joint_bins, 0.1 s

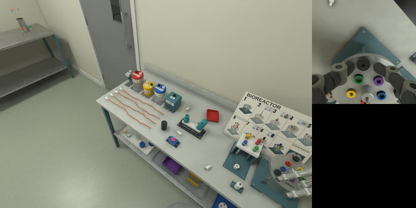R joints 83 33 41 111 -43 55 -147, 385 -383 182, 0 0 -100, -28 96 0, 34, tips 0 -29 176, 30 125 157, 0 28 178, -30 125 157. Torso joints 786. Base. Camera 18 179 877, 67 20 -72, 28 -96 0

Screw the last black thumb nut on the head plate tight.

130 130 130 128 125 129 112 56 128 128 128 128 128 128 128 128 128 128 128 128 128 128 128 128
